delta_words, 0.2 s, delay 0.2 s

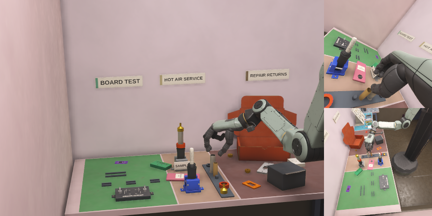R 205 608 1700, -30 95 13, -87 -32 37, 31, tips 20 31 148, 30 81 149, 8 81 149, -13 48 80. Camera 733, -1 24 97, 100 2 0

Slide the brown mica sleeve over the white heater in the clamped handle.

R right 5 down 24 away 5 tipaway 1 tipleft 1t500500500r500500499
